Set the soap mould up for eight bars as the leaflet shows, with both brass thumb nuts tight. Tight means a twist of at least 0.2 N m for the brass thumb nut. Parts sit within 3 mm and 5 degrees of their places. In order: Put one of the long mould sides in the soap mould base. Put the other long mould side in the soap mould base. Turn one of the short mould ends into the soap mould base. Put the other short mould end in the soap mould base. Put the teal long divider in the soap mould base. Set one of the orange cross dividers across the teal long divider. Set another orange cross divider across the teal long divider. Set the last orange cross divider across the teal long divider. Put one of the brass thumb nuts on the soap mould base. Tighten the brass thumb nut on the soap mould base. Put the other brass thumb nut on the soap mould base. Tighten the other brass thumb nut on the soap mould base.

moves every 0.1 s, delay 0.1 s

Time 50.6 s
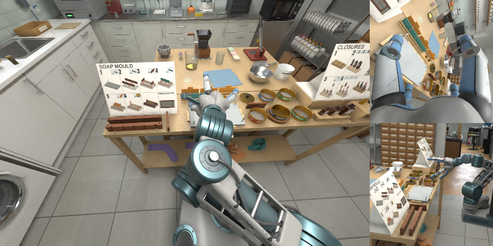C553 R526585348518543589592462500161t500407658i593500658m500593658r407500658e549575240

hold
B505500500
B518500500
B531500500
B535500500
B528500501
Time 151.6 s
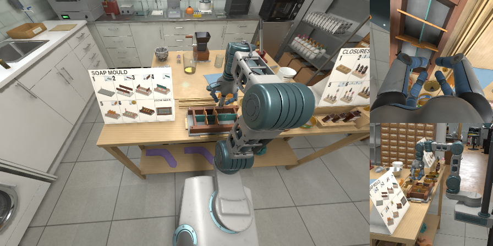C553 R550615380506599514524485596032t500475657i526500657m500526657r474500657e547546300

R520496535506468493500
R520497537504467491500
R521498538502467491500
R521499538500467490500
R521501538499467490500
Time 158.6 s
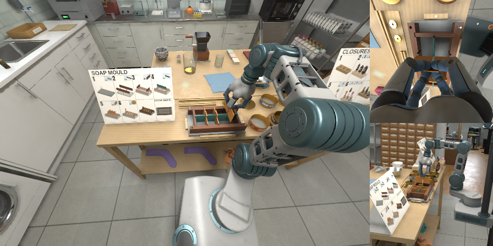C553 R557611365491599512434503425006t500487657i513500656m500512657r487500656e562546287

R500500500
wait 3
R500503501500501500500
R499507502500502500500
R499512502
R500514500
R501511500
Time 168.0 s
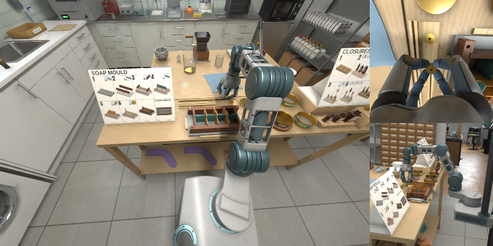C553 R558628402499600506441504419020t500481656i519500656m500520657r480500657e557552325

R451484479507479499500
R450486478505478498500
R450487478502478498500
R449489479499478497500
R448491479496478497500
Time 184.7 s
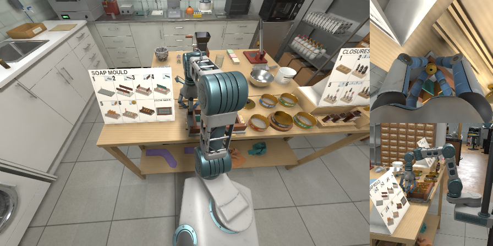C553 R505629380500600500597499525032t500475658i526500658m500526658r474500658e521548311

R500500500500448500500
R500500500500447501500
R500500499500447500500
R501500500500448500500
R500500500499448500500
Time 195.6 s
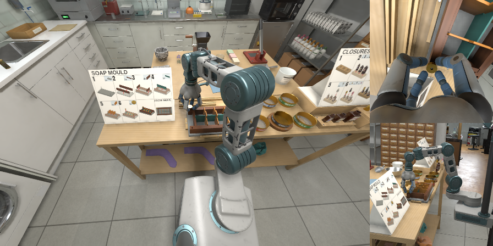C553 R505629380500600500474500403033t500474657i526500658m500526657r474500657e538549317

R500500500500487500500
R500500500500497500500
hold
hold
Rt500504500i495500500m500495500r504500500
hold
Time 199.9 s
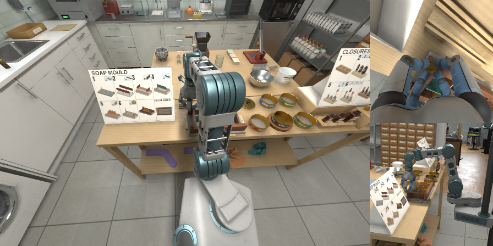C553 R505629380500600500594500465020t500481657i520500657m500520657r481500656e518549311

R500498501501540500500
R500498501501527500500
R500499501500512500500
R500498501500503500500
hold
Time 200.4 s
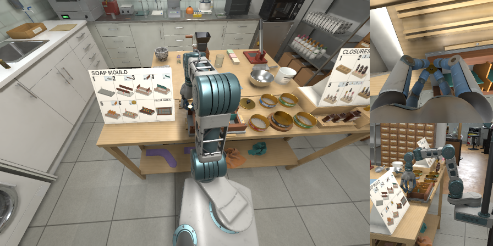C553 R505629380500600500565500424020t500481657i520500657m500520657r481500656e516549310

hold
Rt500511495i483500491m500482491r516500491
Rt500501500i499500500m500501500r499500500
Rt500498500i502500500m500502500r498500500
Rt500496500i504500500m500504500r496500500
Rt500496499i504500499
Rm500502499
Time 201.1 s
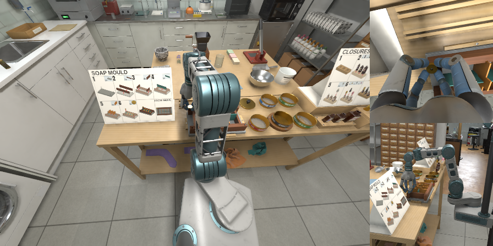C553 R505629380500600500565500424027t500478657i523500658m500524658r477500657e516549310

hold
Rt500499500i501500500r498500500
R500501499500493500500t500499501m500501500
R500501499500481500500t500499501
R500500500500467500500t500499501r499500501
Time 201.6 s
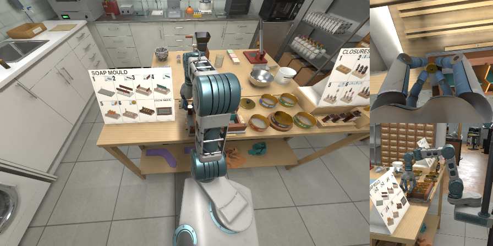C553 R505629380500600500574500432032t500475657i525500657m500525657r475500657e516549310

R501499500500456500500
R500500500500449500500
R500500500500447500500
R500500500499447500500
R501500500499448500500
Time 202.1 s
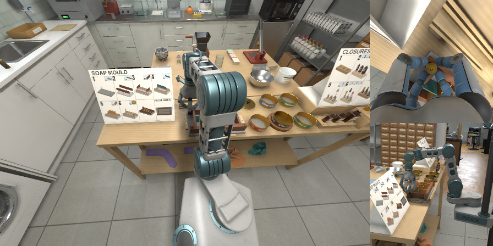C553 R505629380500600500599499516032t500474658i525500657m500526657r474500658e520548311

R501500500500448500500
R500500500500447501500
R500499500500447500500
R500500500500448500500
R500500500499448500500
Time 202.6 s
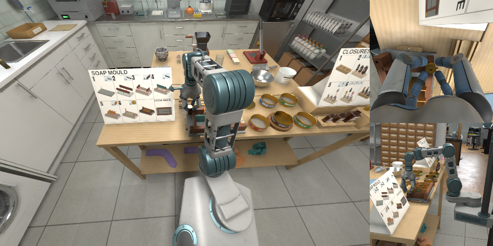C553 R505629380500600501543499590032t500474658i525500657m500526657r474500658e524548312

R500500500499447500500
R500500500500447500500
R500500500500448500500
R500499500500448500500
R500500500500447500500
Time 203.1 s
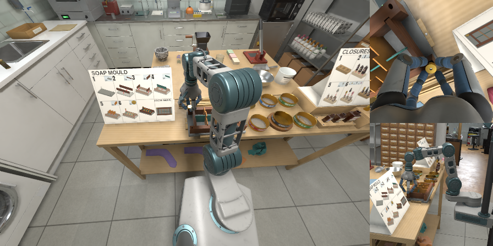C553 R505629380500600500450500587032t500474658i525500657m500526657r474500658e529548313

R500500500500447500500
R501500500499448500500
R501500500499448500500
R500500500500447500500
R500500500500447500500
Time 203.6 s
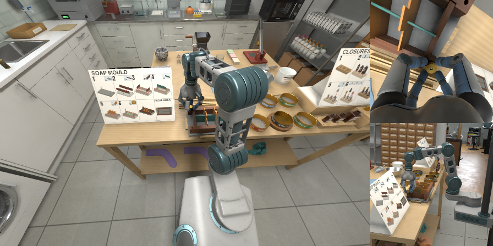C553 R505629380500600500400500508032t500474658i525500657m500526657r474500658e533548315

R500500500500448500500
R500500500500448500500
R500499500500447501500
R500499500500447501500
R500500500500448500500
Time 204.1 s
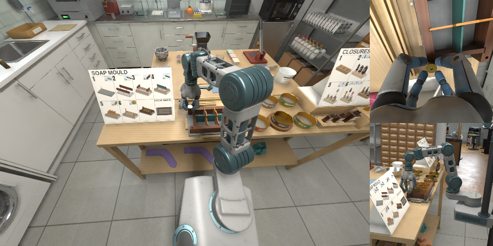C553 R505629380500600500437500422032t500474658i525500657m500526657r474500658e537549317

R500500500500452500500
R500500500500460500500
R501500500500474500500
R500500499500488500500
hold
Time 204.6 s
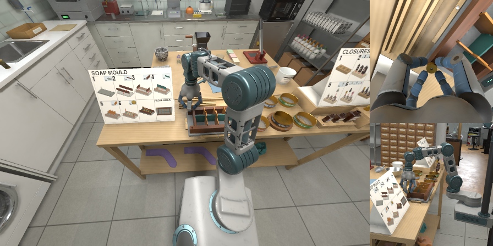C553 R505629380500600500493500400032t500474658i525500657m500526657r474500658e538549318

R500500500
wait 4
R500501500
hold
hold
hold
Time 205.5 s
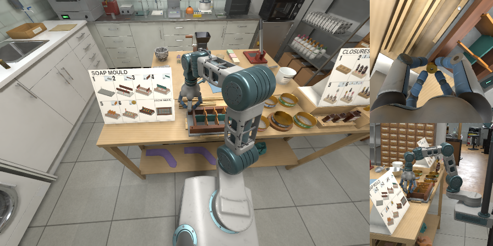C553 R505629380500600500493500400032t500474658i525500657m500526657r474500658e538549318

Rt500505500i496500501m500495500r506500500
hold
Rt500505500i496500500r506500500
Rt500505500i494500500m500495500r506500500
Rt500501499i497500499m500498499r502500499
Rt500509495i485500493m500486493r514500492
Rt500517490i473500484m500474485r526500484
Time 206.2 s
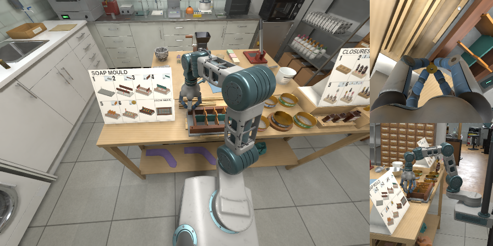C553 R505629380500600500493500400024t500479658i522500658m500522658r480500658e538549318

Rt500522487i466500478m500467479r534500478
R500499500500507500500r532500479
R500499500501520500500i468500479
R500499500501534500500t500520489
R500499500500546500500
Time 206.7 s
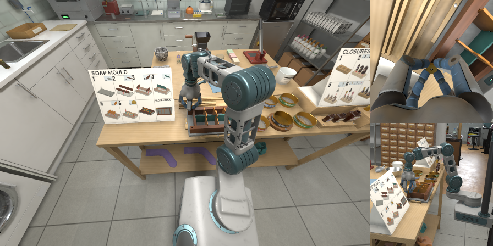C553 R505630380500600500474500404020t500481656i520500657m500520657r481500657e538549317

R500499500500553500500
R500499500500555500500
R500499500500555500500e490498495
R499499500500555500500
R499499500500556500500
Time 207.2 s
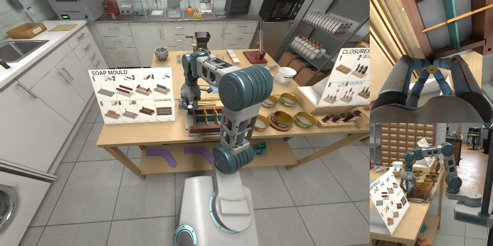C553 R505630380500600500405500467020t500481656i520500657m500520657r482500657e534548315

R499498500500555500500
R499498500500555499500
R499499500500555499500
R499499500500555500500
R499498500500555500500
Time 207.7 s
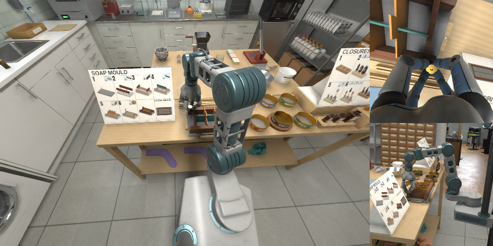C553 R506630380500600500423500563020t500481656i520500657m500520657r481500657e530548314

R499498500500555500500
R499498500500555500500
R499498501501555500500
R499498501500555500500
R499498501500555500500
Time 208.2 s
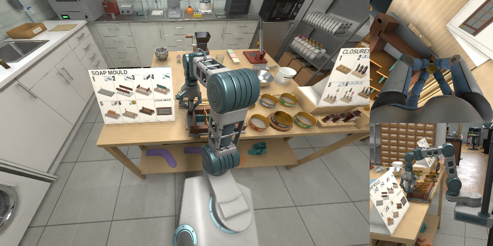C553 R506630380500600500513500599020t500481656i520500657m500520657r481500657e525548312

R499498501500555500500
R499498501501555500500
R499498501501555500500
R499498501500555500500
R499498501500556500500
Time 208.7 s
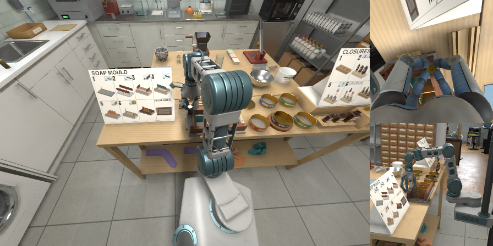C553 R505630380500600500591500542020t500481656i520500657m500520657r481500657e521548311

R499498501500556500500
R500498501501556500500
R500498501501551500500
R500498501500543500500
R500498501500530500500
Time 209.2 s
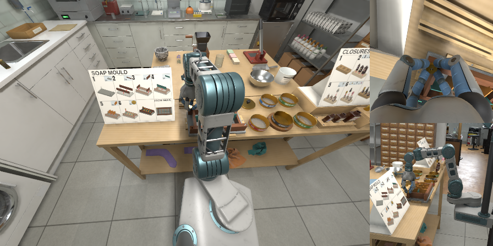C553 R505630380500600500587500451020t500481656i520500657m500520657r481500657e517549310

R500499501500515500500
Rt500517490m500466478
R502499500500502500500
hold
hold
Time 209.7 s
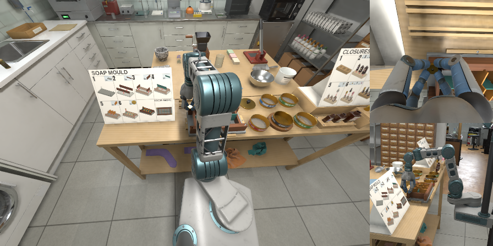C553 R505630380500600500576500435020t500483656i521500657m500522658r482500657e517549310

R502499500500509500500
R502499500500516500500
R502499500500519500500t500516491i467501479m500465477r531501479
R501499500500518500500i467501479m500465476r531502479
R501499500501512500500i467502479m500466477r531502479
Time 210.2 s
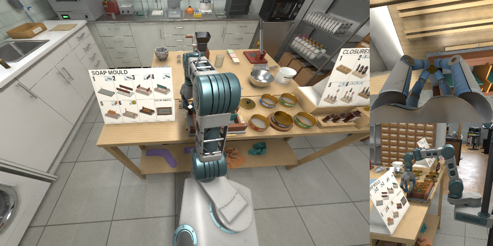C553 R505630380500600500562500421020t500482656i520500657m500520657r482500657e516549311

Ri467502479r531502480
Rt500518491i468502479r531502479
Ri468502479m500467478r531502479
Rt500514493i475501485m500474484r524501485
Rt500505498i491501496m500491496r509501496
Rt500499500i501500500m500501500r499500500
Rt500497500i503500500m500503500r497500500
Rt500497500i504500500m500503500r497500500
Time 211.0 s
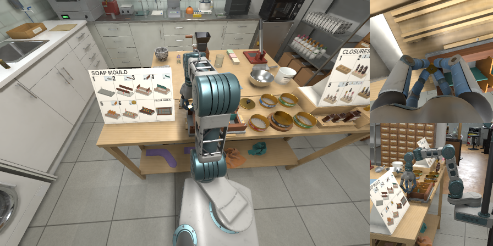C553 R505629380500600500557500418023t500480657i522500657m500522657r480500657e516549310

hold
hold
hold
R500498500
R500490500
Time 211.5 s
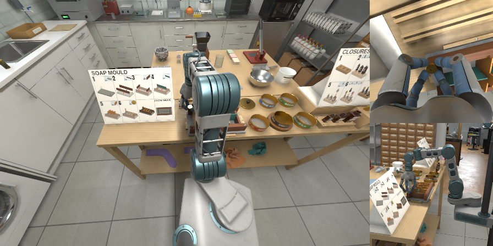C553 R505629380500600500556500417028t500478657i525500657m500524657r477500657e516549310

R503481501500498500500t500498500m500501500r498500500
R515479504502490499500r497500500
R528483509505480499500t500497501i501500500
R538491512507474498500m500501500
R542497513508471496500
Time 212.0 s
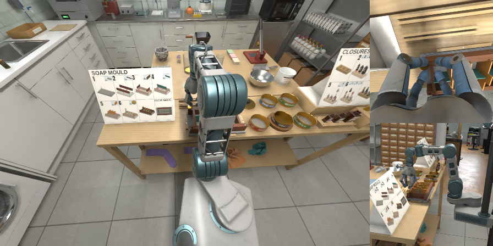C553 R515621383501600507575504434031t500475657i525500657m500525657r475500657e521548308

R544500514508469495500
R546501515507468494500
R548502516505467494500
R548503516502467493500
R548504516500467493500
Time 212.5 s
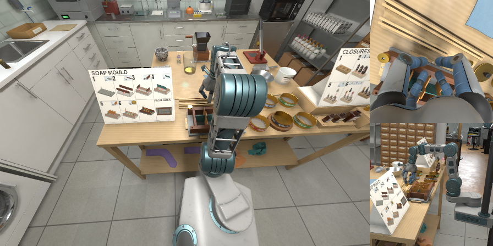C553 R540621392503598518599500487032t500475657i526500657m500526657r474500657e531547309

R548504517498466494500
R547505517496467495500
R547506516493468496500
R545507516492468497500
R544507516492469499500
